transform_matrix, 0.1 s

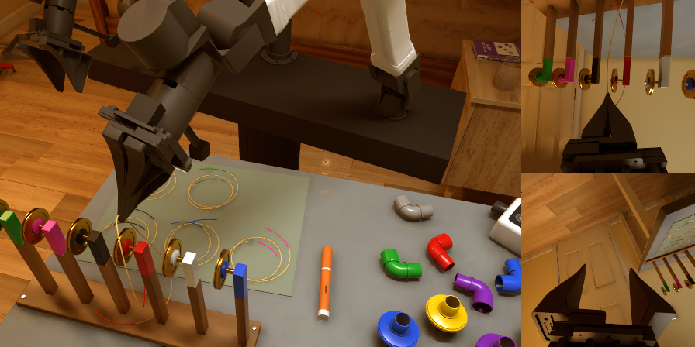R 307 -325 884, 68 16 -72, 14 93 34, 75. L 611 93 1010, 89 -8 -46, 1 99 -15, 0. Camera 844 380 1399, -65 -31 -70, -44 90 0
right matrix: -0.723 0.137 0.677 0.307 0.326 0.932 0.159 -0.325 -0.609 0.336 -0.718 0.884; gripper: 0.075
left matrix: -0.463 0.007 0.887 0.611 -0.133 0.988 -0.077 0.093 -0.877 -0.153 -0.456 1.010; gripper: 0.000

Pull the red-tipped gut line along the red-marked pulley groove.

right matrix: -0.723 0.137 0.677 0.307 0.326 0.932 0.160 -0.325 -0.609 0.336 -0.718 0.884
left matrix: -0.478 0.135 0.868 0.611 -0.088 0.976 -0.201 0.097 -0.874 -0.172 -0.455 1.009
